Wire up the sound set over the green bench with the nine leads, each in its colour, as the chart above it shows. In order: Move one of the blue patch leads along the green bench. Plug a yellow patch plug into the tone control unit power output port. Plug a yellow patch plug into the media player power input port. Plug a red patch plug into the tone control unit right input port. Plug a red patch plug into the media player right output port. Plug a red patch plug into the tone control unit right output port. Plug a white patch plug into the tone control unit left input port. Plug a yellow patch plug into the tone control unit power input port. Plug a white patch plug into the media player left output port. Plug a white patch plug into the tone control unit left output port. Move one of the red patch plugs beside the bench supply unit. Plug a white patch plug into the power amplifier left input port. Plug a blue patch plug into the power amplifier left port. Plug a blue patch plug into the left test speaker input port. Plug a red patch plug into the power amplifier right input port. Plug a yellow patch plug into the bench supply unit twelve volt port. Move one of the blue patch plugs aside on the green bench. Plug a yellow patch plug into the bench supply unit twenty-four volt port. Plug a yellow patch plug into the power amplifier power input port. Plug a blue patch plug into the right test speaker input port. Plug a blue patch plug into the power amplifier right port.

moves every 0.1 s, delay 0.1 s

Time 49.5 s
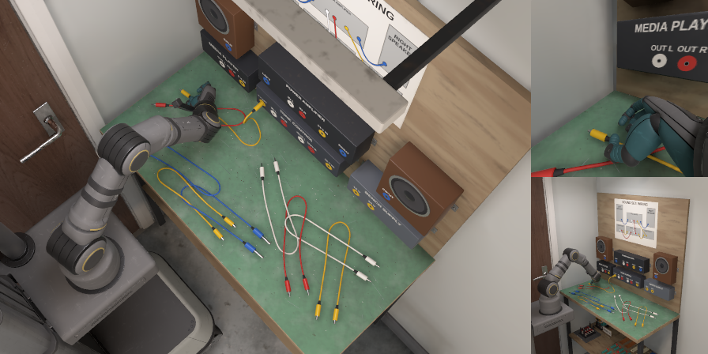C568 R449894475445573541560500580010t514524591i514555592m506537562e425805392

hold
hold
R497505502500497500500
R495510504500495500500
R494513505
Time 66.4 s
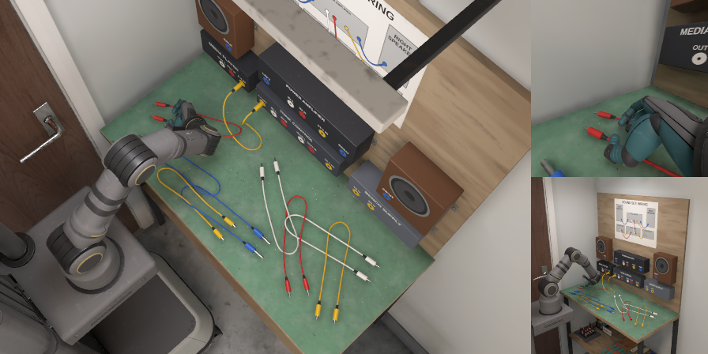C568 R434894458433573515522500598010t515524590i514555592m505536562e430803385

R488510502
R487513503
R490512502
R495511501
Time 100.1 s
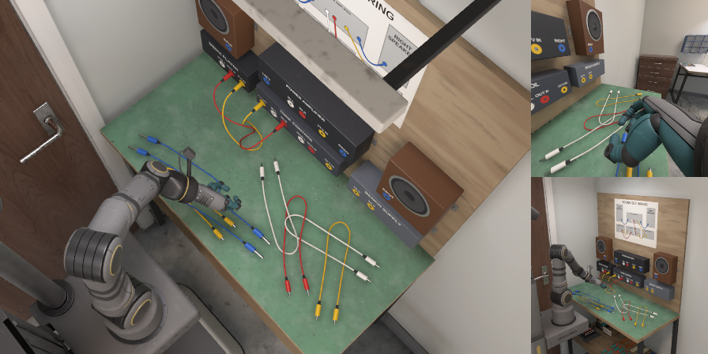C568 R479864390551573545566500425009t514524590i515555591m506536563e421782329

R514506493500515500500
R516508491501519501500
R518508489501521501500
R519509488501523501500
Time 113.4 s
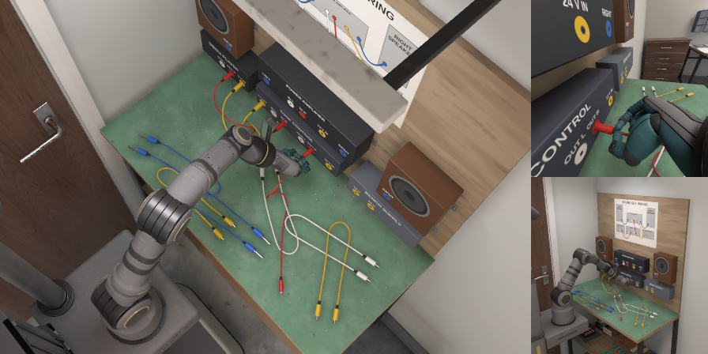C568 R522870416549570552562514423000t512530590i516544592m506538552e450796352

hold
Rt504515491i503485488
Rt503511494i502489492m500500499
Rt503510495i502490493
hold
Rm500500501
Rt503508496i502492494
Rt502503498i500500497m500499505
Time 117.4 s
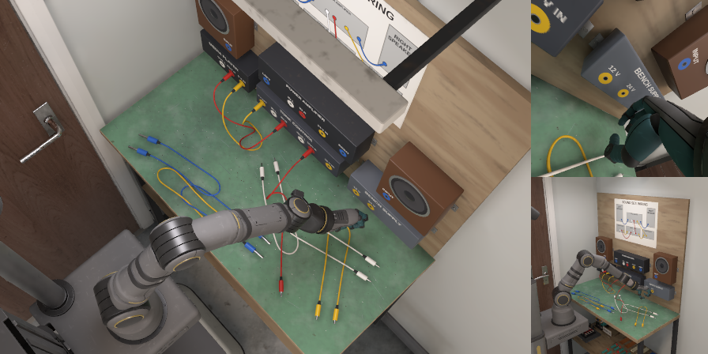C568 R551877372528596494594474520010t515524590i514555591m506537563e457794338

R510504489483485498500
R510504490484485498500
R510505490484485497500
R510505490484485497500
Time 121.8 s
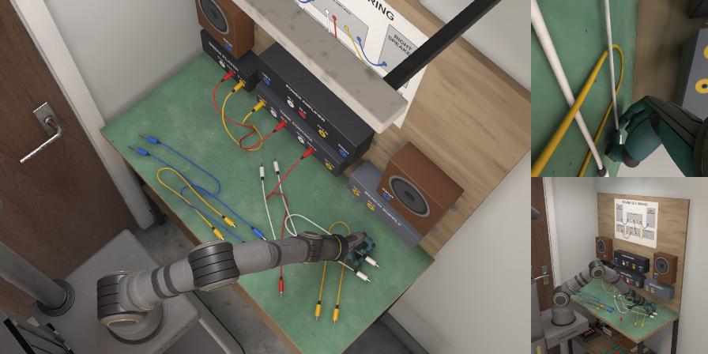C568 R563899359555573460559499580004t515525590i516547592m506537563e473808331

Rt500503500i500497499m500500499
Rt501511496i502492495m500500497
Rt502518491i503487490
R499502499t502517491i502486490m500500497
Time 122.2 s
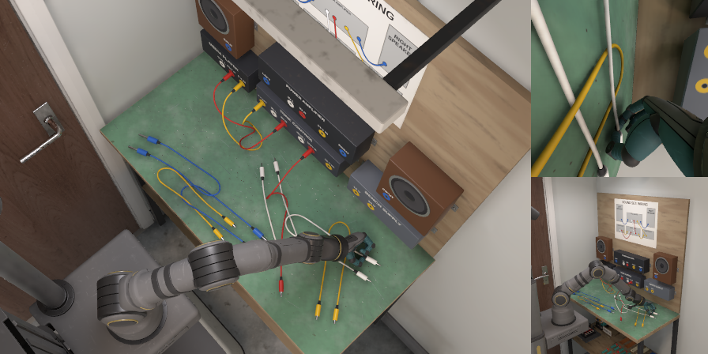C568 R563899359555573460559499580000t515527590i517544590m506537562e473808331

R498500500t502515492m500500497e500499497
R499493500i502487492
R497485502t502513493i502488493m500500497
R496480504t502509496i502491496
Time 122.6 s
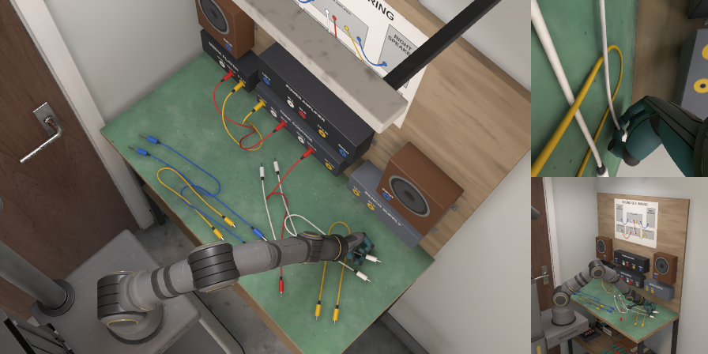C568 R563899359555573460559500580000t514531589i517542589m506537558e473808330

R495478505t502507498i501494498m500500497
R495479504i501493497
R496485502m500500498
R498492501i502492495m500500498
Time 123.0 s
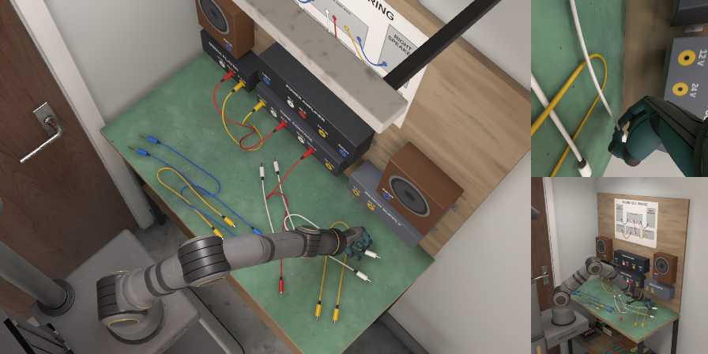C568 R561891361555573460559500581000t513530590i517542591m506537555e469803332

hold
hold
hold
hold
R501500499 B500501500
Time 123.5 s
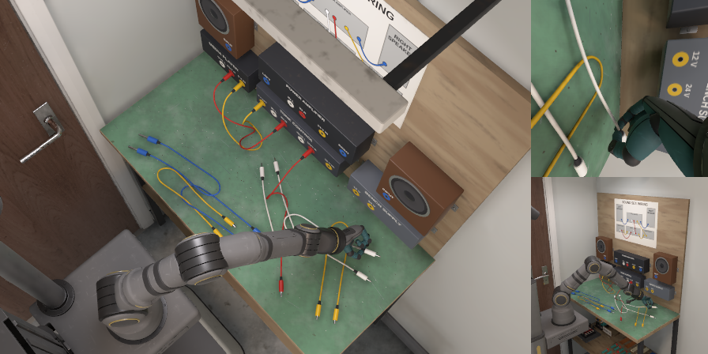C568 R561890361555573460559500580000t513530590i516542591m506537553e468802332

R503500497 B500503500
R505500494 B500506500
R506499492 B500509500
R508499490 B501511500
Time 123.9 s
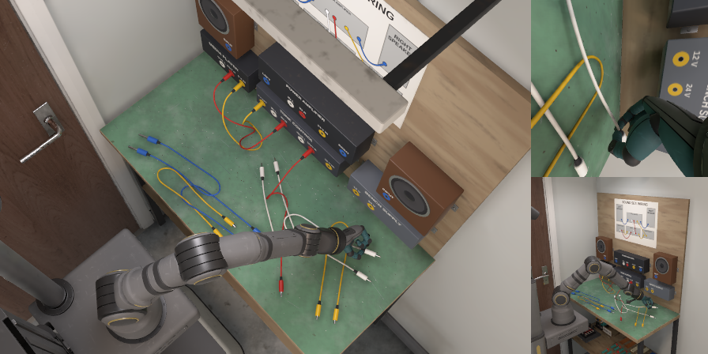C568 R561890361555573460559500581000t513530590i516542591m506537553e467802333

R509499489 B501512501
R511500488 B500514501
R512500486 B500515500
R512500485 B501516500
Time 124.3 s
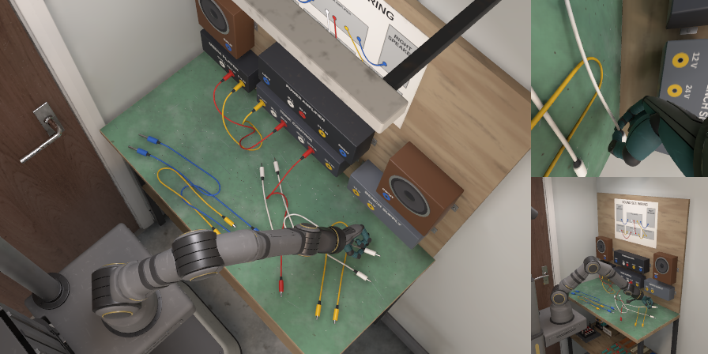C568 R561890361555573460559500581000t513530590i516542591m506537553e465803335

R512500485 B501516501
R513500485 B500516501
R512499485 B500515500
R512499485 B500515500
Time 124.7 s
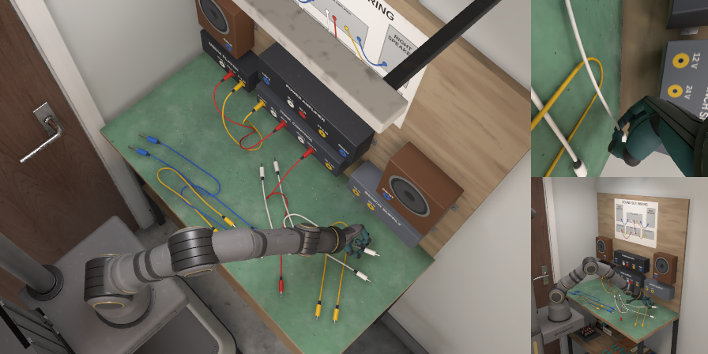C568 R560890361555573460559500581000t513530590i516542591m506537553e463805337

R511500487 B501514500
R509500489 B501512500
R508500491 B500510500
R507500491 B500508501
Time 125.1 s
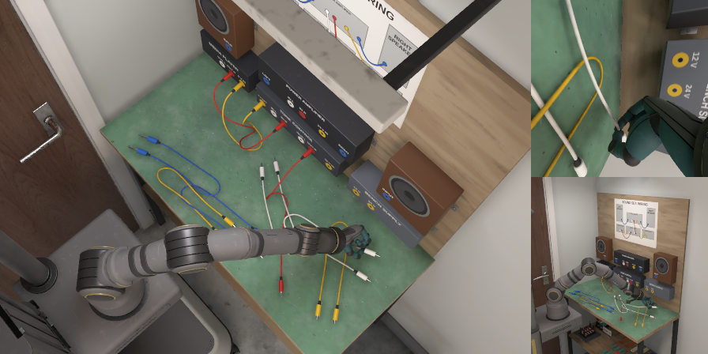C568 R561890361555573460559500581000t513530590i516542591m506537553e461807339

R504500494 B500506501
R503500497
R502500498
hold
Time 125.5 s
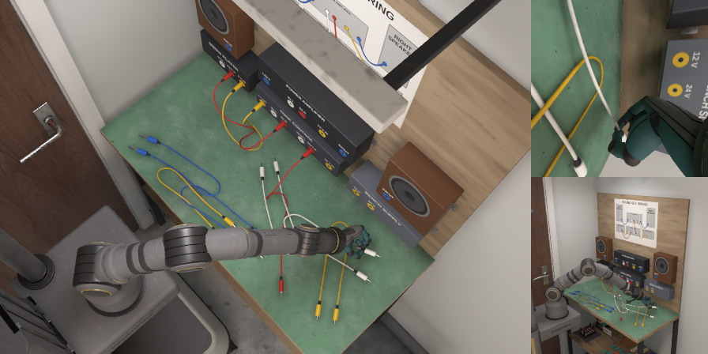C568 R561890361555573460559500581000t513530590i516542591m506537553e460808340

hold
hold
R493493503498498500500
R485486506495496501500
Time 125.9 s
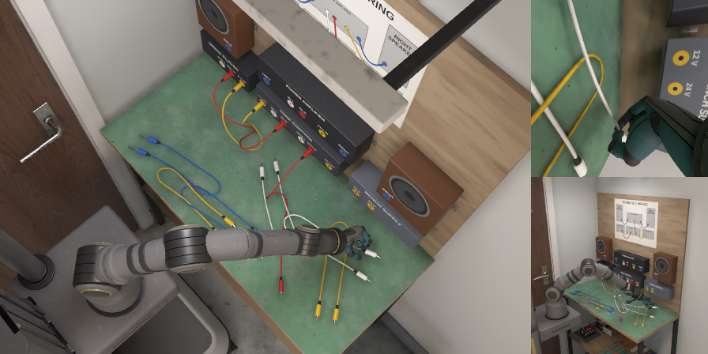C568 R561890361555573460559500581000t513530590i516542591m506537553e460808339

R476477511491493501500
R469471514489490502500
R463464517487488502500t503510495i502491494m500501500
R458460518486487503500t503512494i503490493
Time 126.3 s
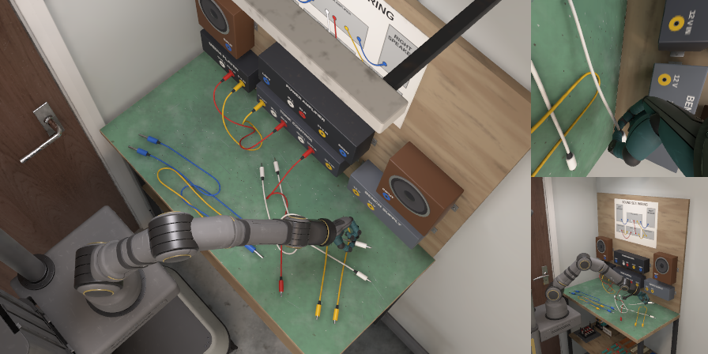C568 R554883364558570458553508585000t513530590i516542591m506537553e454801343

R455457520485486503500t503513494i503488492
R454458521484485503500t503515492i503487490
R453463524484484503500t503516491i503485489
R453471529484484503500t504517491i504485488
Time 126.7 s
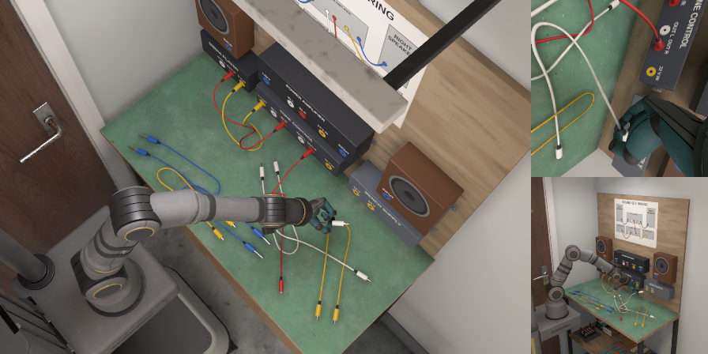C568 R537867371564563457535527590000t513533589i517540590m506538553e437789351

R454482537485484503500t504516490i504485487
R455491543485484502500t504517490
R455497547485484502500
R456499549485484502500
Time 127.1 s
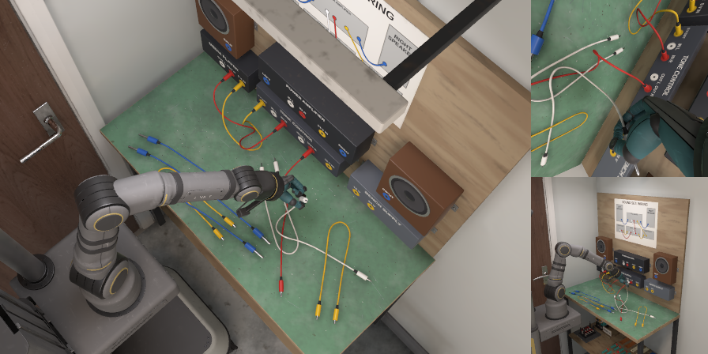C568 R521860384571557459516544589000t513534589i516540591m506538553e422785355

R457501550486484502500i504484486
R459504551487484502500
R464508550487483502500t504517489e490505519
R470512551487483502500
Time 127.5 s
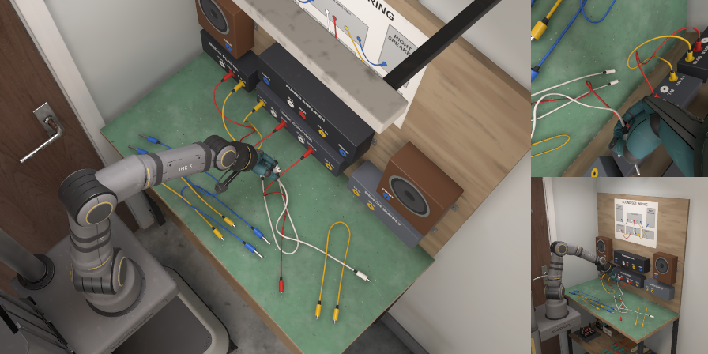C568 R505861402578552465498559581000t513534590i516540591m506538553e415784358

R474515552487483502500
R476517554488483502500
R478518550489483502500
R482516545491485502500
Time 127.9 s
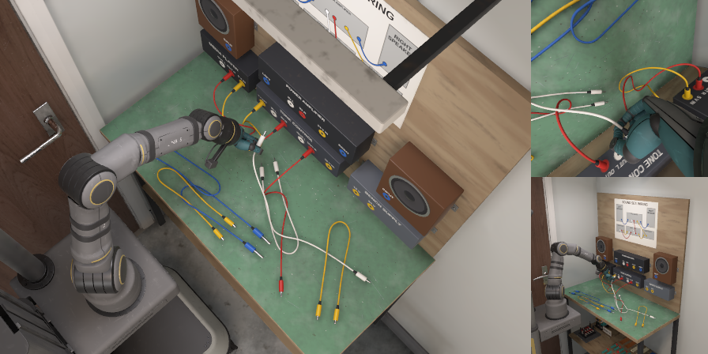C568 R496866421583548474481570568000t513534590i516540591m506538553e413788367

R490512535494489501500
R498508527496493501500
R504505518t503510494i502492493m500500499
R508503512t502506496i501495495m500500498
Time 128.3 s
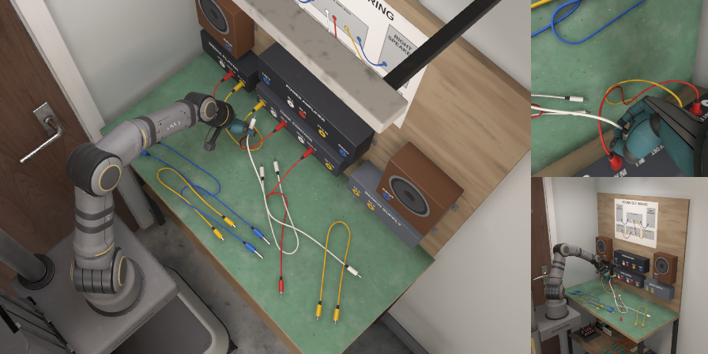C568 R492870434586548480472575559000t513534590i516540591m506538553e414793376

R508501508500499500500t502503498i501498497
R506500505t501500499i500501499m500501498
Rt502502498i501495496m500500501
Rt503509495i502489492m500499503
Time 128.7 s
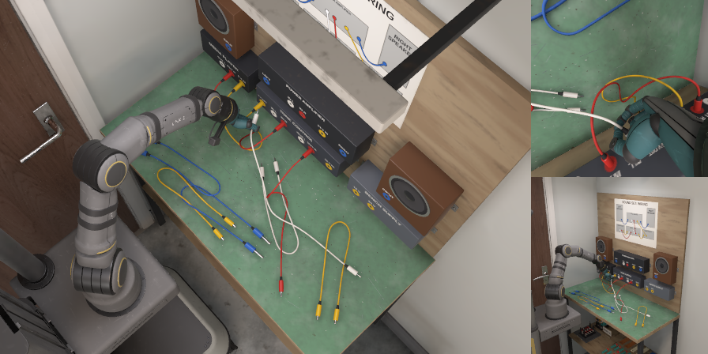C568 R495871437586548481471576559000t513534589i517542591m506538551e417795379

R502500500t504516490i504483487
Rm500500502
Rt504517490m500501500
Ri504484486
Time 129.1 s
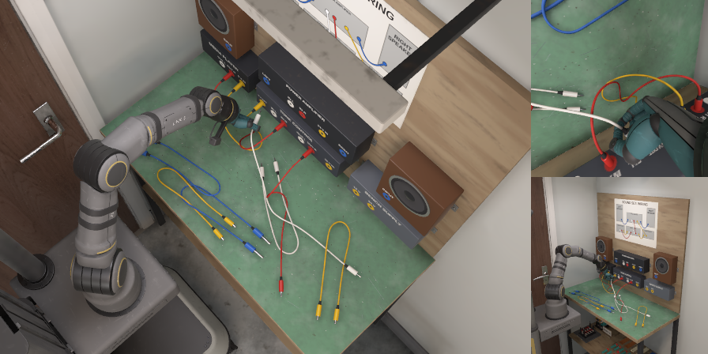C568 R495871437586548481471576559000t514533589i516540591m506537553e417795379

hold
Rt504517489
hold
hold
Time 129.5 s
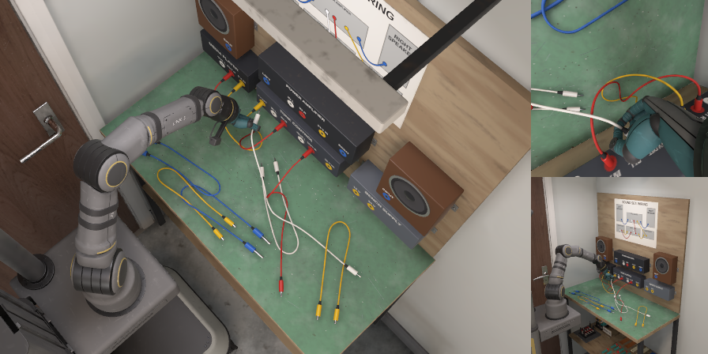C568 R495871437586548481471576559000t513534590i516540591m506538553e417795379

hold
hold
hold
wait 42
R499500497503499498500
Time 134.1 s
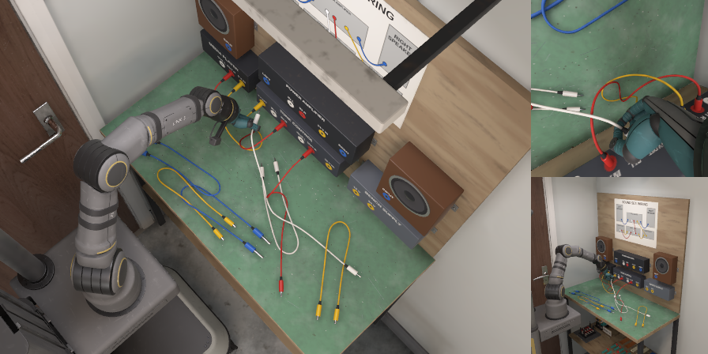C568 R495871437586548481471576559000t513534590i516540591m506538553e417795379

R496501495505498496500
R494502493508496494500
R492503491510495493500
R490503489513493493500
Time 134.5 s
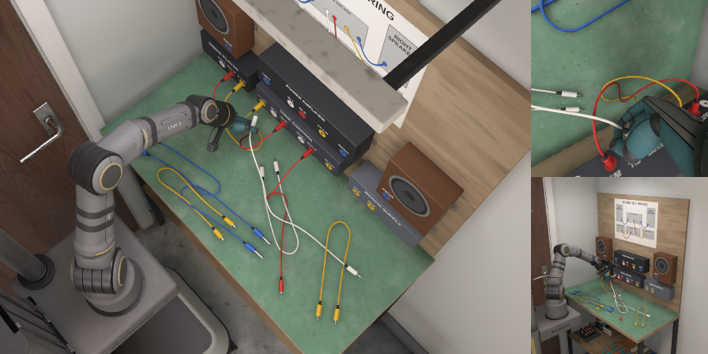C568 R494871436589544487473573563000t513534590i516540591m506538553e415793377

R488504487516492493500
R488504486518491494500
R488505486519491495500t504515491i503487489
R489505487519490496500m500500499
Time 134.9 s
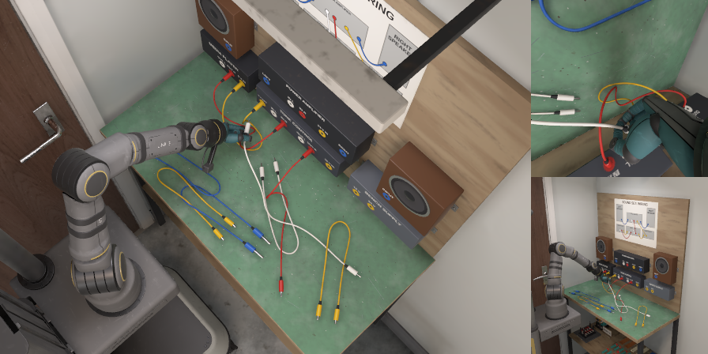C568 R489872432593538504472562573000t513534590i516540591m506538553e409789371

R490506487519490497500
R491506488519490498500t503513492
R492507488518490500500t503510494i503489491
R492507489517489503500t502508496i502491494
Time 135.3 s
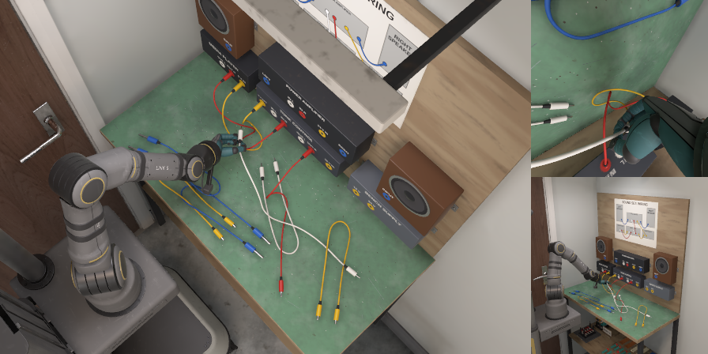C568 R486874428592531523464545582000t513534590i516540591m506538552e409788368

R493508490515487506500t502510495i502490492
R493509491511486510500t503512494i503488491
R494510491506486513500t503513492i503487489
R494511491502485516500t504515491i504485488m500500501
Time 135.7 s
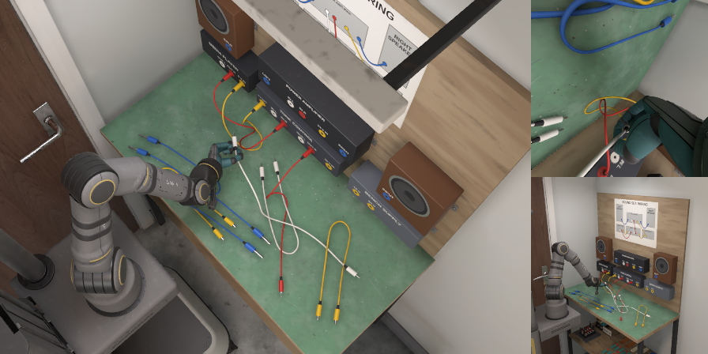C568 R482877425584533542449527581000t513534590i516540591m506538552e414788368

R495512491499485517500t504516489i504484486
R496514492497485517500t504517489
R496515493496486516500
R496516493496486516500
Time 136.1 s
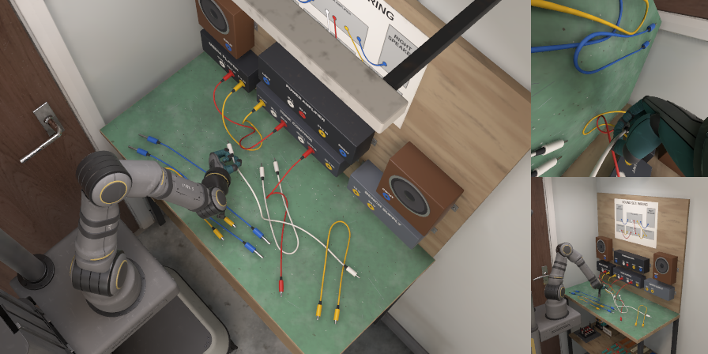C568 R480882423567549555431516570000t513534590i516540591m506538553e420790370

R497516493495486516500
R497515493494486515500
R498514494493487514500
R498512495493488511500
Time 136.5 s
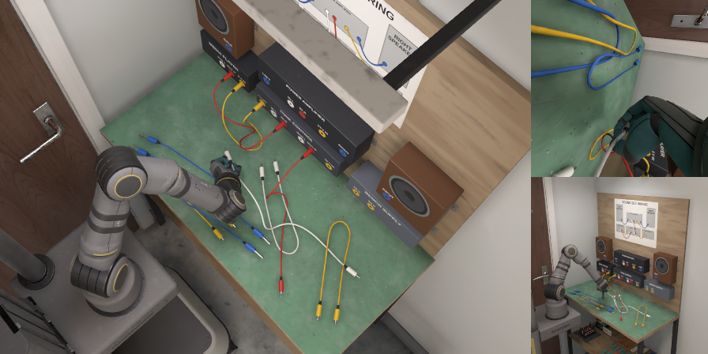C568 R478888421547564561418506557000t513534590i516540591m506538553e427795374

R499510496493491509500
R499509497495494506500t504515490i504485487
R499510498497496504500t503511494i503488491m500500499
R498512499t502508496i502491494
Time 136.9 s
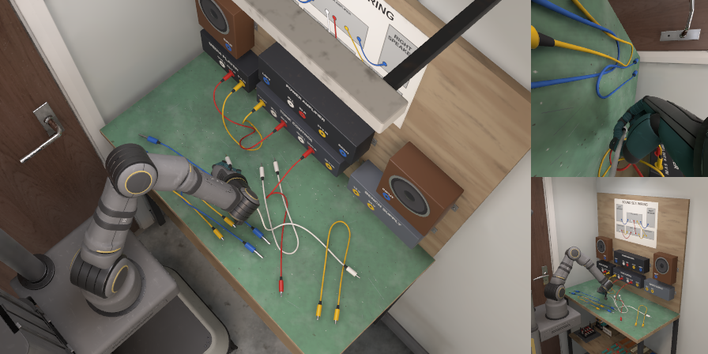C568 R477892419533572560412501548000t513534590i516540591m506538553e431799378

R499514499
R500514499
R500514499t502508496i502492494
R500509499t501501499i500500497m500499502
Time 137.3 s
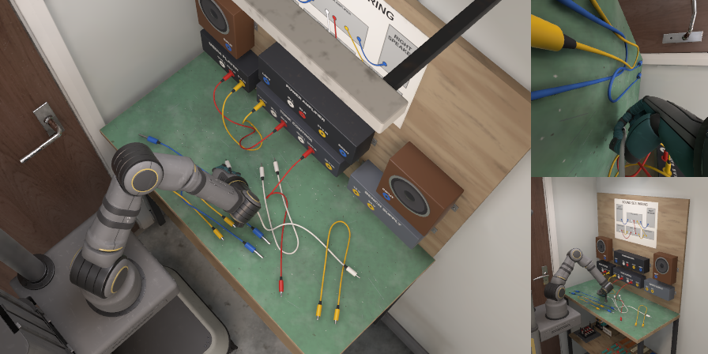C568 R476897419532573560411500546000t513534590i516540592m506538552e433803380

Rt500489502i498515500m500499503
Rt499479501i497523500m499499506
Rt499480502i497525501m499499509
Rt499486500i498520499
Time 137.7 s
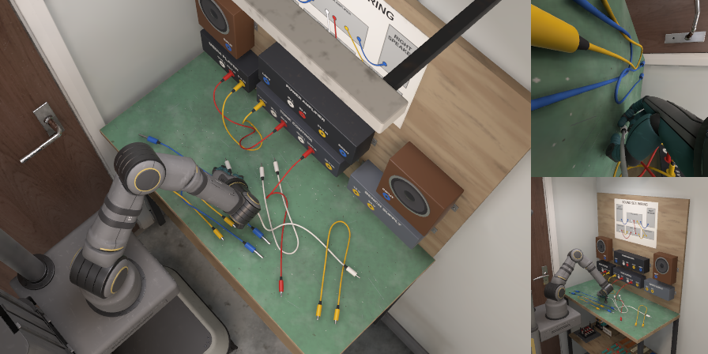C568 R476899419532573560411500546006t513526591i515552591m506537555e434804381

R501500500t500492499i499510499
Rt501496499i500502500
R501499500t500498500
R500493500t501500500i500498501
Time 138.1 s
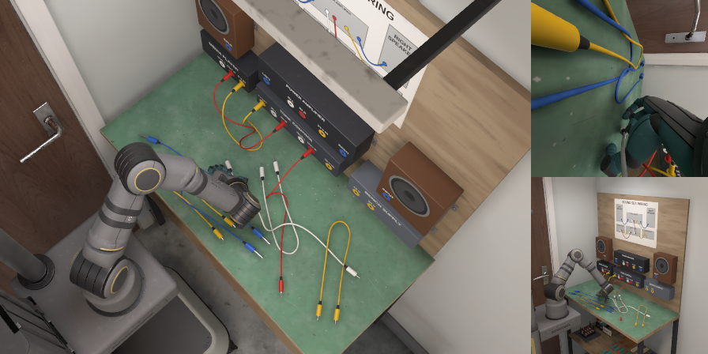C568 R476899419532573560411500546029t513511591i513569591m505536562e434804381

R500486500
R500479500
R501477500
R501480500
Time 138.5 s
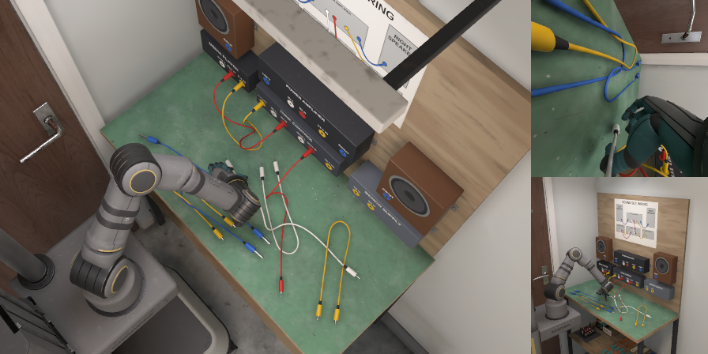C568 R476895419532573560411500547029t513511591i513568592m505536562e433801379

R501485500
R500491499
hold
hold
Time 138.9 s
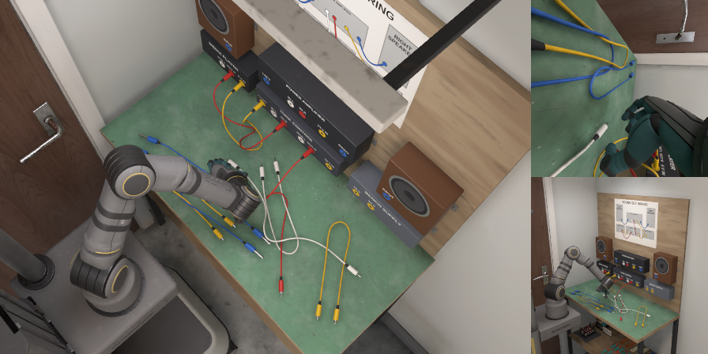C568 R476889419532573560411500547029t513511591i513568592m505536562e430798376

hold
hold
hold
R501500500500502501500t500503500i500497500
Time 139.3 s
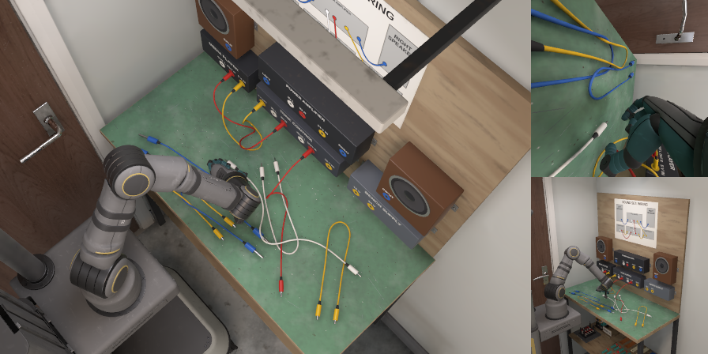C568 R476889419532573560411500546029t513511591i513568592m505536562e430798376

R501500501499504503500t501509500i501492500
R501499501498506505500t501512500i501488500
R501499501497508507500t501510500i501490500
R501499501496511509500t500501499i501497498m500500499
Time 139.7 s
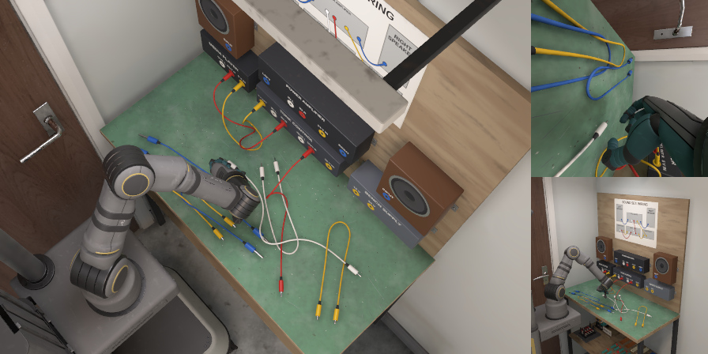C568 R476889419532575558414497551016t514520591i514559592m505536562e430798376

R501499501496513511500t499493500i500498500m500501500
R501499501496514512500t500497500i500498500
R502500501496515513500t500502500i500498501m500500501
R502500501495516514500
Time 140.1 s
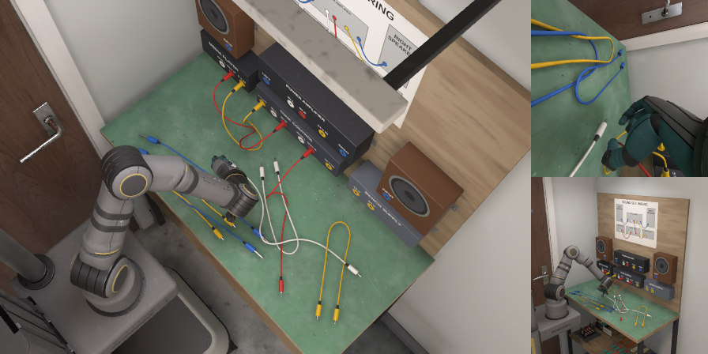C568 R476889419530582549424490564016t514518591i514556592m505537562e429797376

R502499501495517514500t501505500
R502499501496517514500t501503499i501496498m500500499
R501499501496517514500t501508497i502490496m500500497
R501500501496517514500t500500499i500499500m501500500e496500502
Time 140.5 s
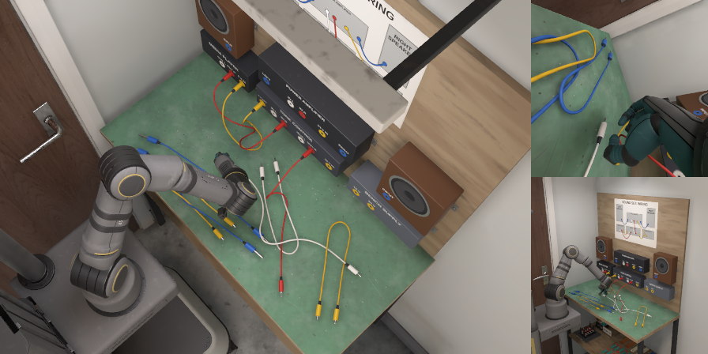C568 R477889419524589538441482579009t515523590i515554591m505536562e428796375

R502500501497516514500t500500501i499503502m500500501
R502500500497517514500i499506502
R503500500497517513500t500499501
R502499500497517513500
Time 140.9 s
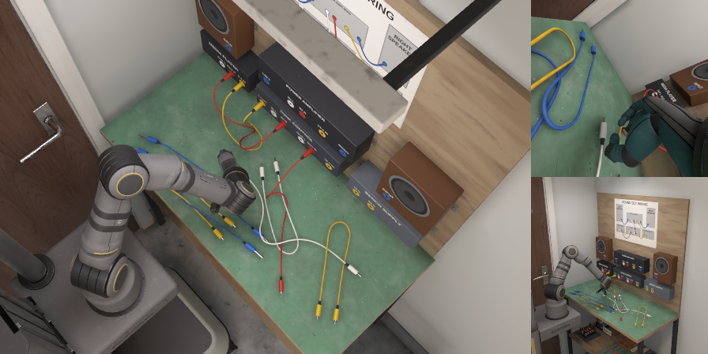C568 R477890419515594530462477590008t515525590i515554592m505536562e427796376

R502500501498517514500
R502500501498517514500
R503500500498517514500
R503500500499516514500
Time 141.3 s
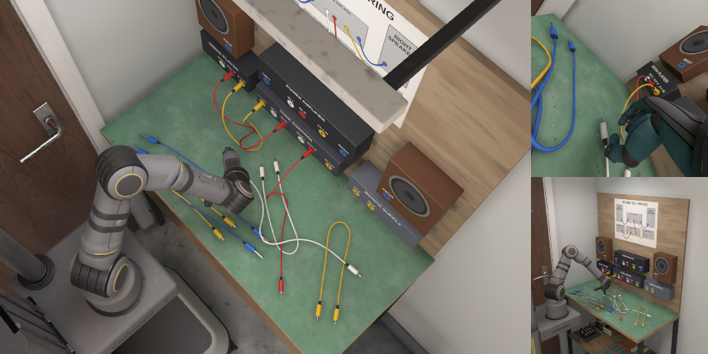C568 R477890419505597525486476596009t515524590i515555591m505536562e427796375

R502500500499517514500
R502500500499517514500
R502500500499517513500
R502500500499517513500
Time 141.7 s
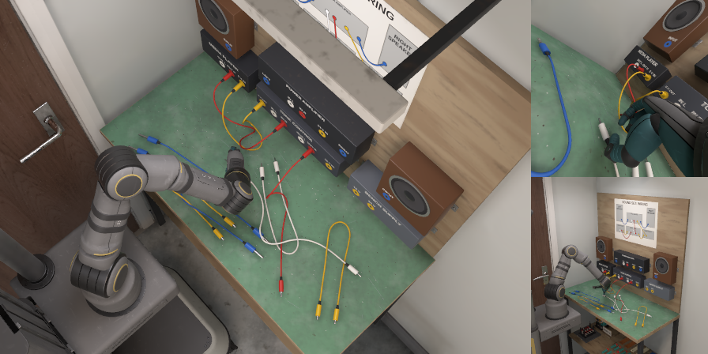C568 R477890419494597524507477597009t515524590i515555591m505536562e427795375

R502501500500517514500
R502501500500517514500
R503501499500517514500
R503501499500517513500
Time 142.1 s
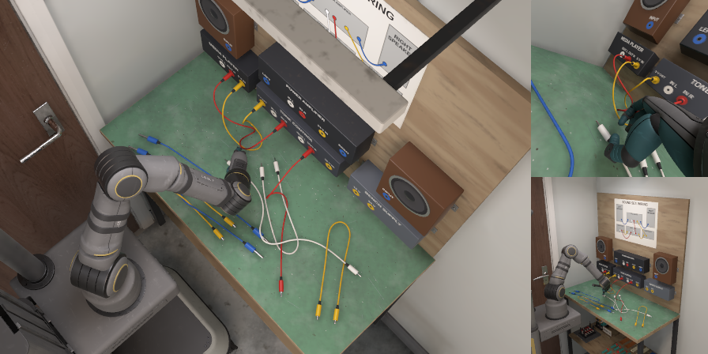C568 R478890420482595526534482592009t515524590i515555591m505536562e427795374

R502501499501517513500
R502501499501518513500e498500501
R502501499501518514500
R502501499501517514500
